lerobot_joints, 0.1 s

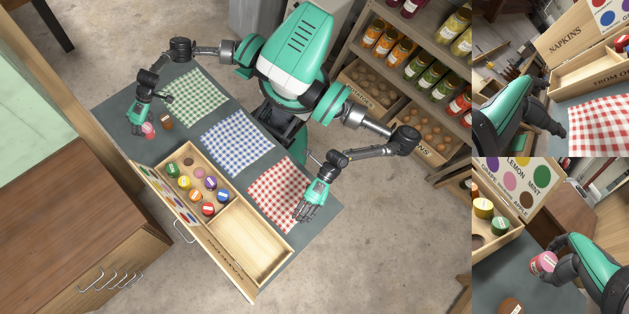R joints 102 61 -53 90 74 -85 18, 631 -342 161, 1 0 -100, 100 9 1, 42, tips 15 16 124, 24 73 125, 6 73 125, -10 43 56, -22 42 51. L joints 70 99 -32 133 67 -60 51, 522 328 155, 34 2 -94, -94 -7 -35, 96, tips 15 12 123, 21 -106 124, 4 -106 125, -13 -107 122, -28 -104 102. Torso joints 113. Base. Camera 902 237 1264, -33 -18 -93, -59 81 5
{"right_j1.pos": 101.6, "right_j2.pos": 61.4, "right_j3.pos": -53.5, "right_j4.pos": 89.9, "right_j5.pos": 73.6, "right_j6.pos": -85.4, "right_j7.pos": 18.2, "right_grip.pos": 43, "right_thumb_x.pos": 15.3, "right_thumb_y.pos": 16.1, "right_thumb_z.pos": 124.4, "right_index_x.pos": 24.3, "right_index_y.pos": 72.7, "right_index_z.pos": 125.3, "right_middle_x.pos": 6.4, "right_middle_y.pos": 72.8, "right_middle_z.pos": 125.2, "right_ring_x.pos": -10.1, "right_ring_y.pos": 43.2, "right_ring_z.pos": 55.6, "right_little_x.pos": -22.0, "right_little_y.pos": 42.3, "right_little_z.pos": 50.8, "left_j1.pos": 70.2, "left_j2.pos": 99.0, "left_j3.pos": -31.6, "left_j4.pos": 133.3, "left_j5.pos": 67.1, "left_j6.pos": -60.1, "left_j7.pos": 51.3, "left_grip.pos": 100, "left_thumb_x.pos": 15.1, "left_thumb_y.pos": 12.0, "left_thumb_z.pos": 123.1, "left_index_x.pos": 21.1, "left_index_y.pos": -105.7, "left_index_z.pos": 124.2, "left_middle_x.pos": 4.0, "left_middle_y.pos": -106.2, "left_middle_z.pos": 125.3, "left_ring_x.pos": -12.5, "left_ring_y.pos": -106.9, "left_ring_z.pos": 121.5, "left_little_x.pos": -28.1, "left_little_y.pos": -104.4, "left_little_z.pos": 102.2, "t1.pos": 112.7, "forward.pos": 0.0, "left.pos": 0.0, "turn_left.pos": 0.0}

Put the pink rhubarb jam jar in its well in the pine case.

{"right_j1.pos": 101.5, "right_j2.pos": 57.3, "right_j3.pos": -53.2, "right_j4.pos": 92.5, "right_j5.pos": 73.8, "right_j6.pos": -86.4, "right_j7.pos": 19.7, "right_grip.pos": 28, "right_thumb_x.pos": 17.0, "right_thumb_y.pos": 36.8, "right_thumb_z.pos": 120.5, "right_index_x.pos": 22.9, "right_index_y.pos": 63.7, "right_index_z.pos": 123.4, "right_middle_x.pos": 6.1, "right_middle_y.pos": 62.0, "right_middle_z.pos": 122.1, "right_ring_x.pos": -10.4, "right_ring_y.pos": 42.6, "right_ring_z.pos": 55.7, "right_little_x.pos": -21.3, "right_little_y.pos": 41.5, "right_little_z.pos": 51.5, "left_j1.pos": 70.2, "left_j2.pos": 99.1, "left_j3.pos": -31.6, "left_j4.pos": 133.4, "left_j5.pos": 67.1, "left_j6.pos": -59.9, "left_j7.pos": 51.3, "left_grip.pos": 100, "left_thumb_x.pos": 15.1, "left_thumb_y.pos": 12.0, "left_thumb_z.pos": 123.1, "left_index_x.pos": 21.1, "left_index_y.pos": -105.6, "left_index_z.pos": 124.2, "left_middle_x.pos": 4.0, "left_middle_y.pos": -106.2, "left_middle_z.pos": 125.3, "left_ring_x.pos": -12.5, "left_ring_y.pos": -106.9, "left_ring_z.pos": 121.5, "left_little_x.pos": -28.1, "left_little_y.pos": -104.4, "left_little_z.pos": 102.2, "t1.pos": 112.9, "forward.pos": 0.0, "left.pos": 0.0, "turn_left.pos": 0.0}
